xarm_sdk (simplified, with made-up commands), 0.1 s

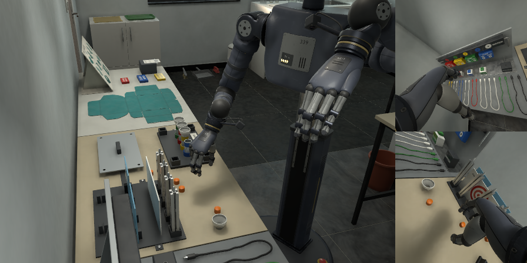R 435 -126 915, 0 0 -100, 100 8 0, 61, tips 15 9 124, 24 84 126, 6 85 125, -10 41 66, -22 39 59. L 599 330 1325, 0 0 -100, -100 0 0, 96, tips 15 12 123, 21 -106 124, 4 -106 125, -13 -107 122, -28 -104 102. Base. Camera 1202 595 1638, -63 -62 -48, -70 71 1
right.set_servo_cartesian([434.8, -125.7, 914.8, -179.8, 0.2, 94.6])
right.set_gripper_position(536)
right.move_thumb(15.0, 8.9, 124.4)
right.move_index(23.9, 84.4, 125.6)
right.move_middle(6.0, 84.5, 125.5)
right.move_ring(-10.0, 40.6, 66.0)
right.move_little(-21.7, 38.8, 59.5)
left.set_servo_cartesian([599.1, 329.9, 1324.7, 180.0, 0.1, -89.9])
left.set_gripper_position(850)
left.move_thumb(15.1, 12.0, 123.1)
left.move_index(21.1, -105.7, 124.2)
left.move_middle(4.0, -106.2, 125.3)
left.move_ring(-12.5, -106.9, 121.5)
left.move_little(-28.1, -104.4, 102.2)
base.move(0.0, 0.0, 0.0)

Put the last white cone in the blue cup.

right.set_servo_cartesian([461.4, -80.0, 905.5, -180.0, 0.1, 97.6])
right.set_gripper_position(539)
right.move_thumb(15.1, 8.8, 124.4)
right.move_index(23.9, 84.6, 125.6)
right.move_middle(6.0, 84.7, 125.5)
right.move_ring(-10.0, 40.6, 65.5)
right.move_little(-21.5, 38.9, 59.4)
left.set_servo_cartesian([599.3, 329.7, 1324.6, 180.0, 0.0, -89.9])
base.move(-0.1, 0.0, 0.0)
